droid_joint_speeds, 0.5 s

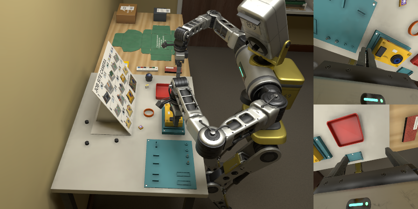R joints 96 68 -92 123 -86 92 -126, 362 -270 124, 1 0 -100, 1 -100 0, 110. L joints 86 39 -85 115 89 -93 88, 382 119 101, -1 0 -100, 21 -98 0, 5. Torso joints 378. Base. Camera 476 947 942, 0 -75 -67, -100 -3 4

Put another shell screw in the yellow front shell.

[0.00, 0.00, 0.00, 0.00, 0.00, 0.00, 0.00, 0.00, -0.05, -0.35, -0.03, -0.40, -0.08, 0.04, 0.09, 1.00, 0.000, 0.000, 0.000, 0.000]
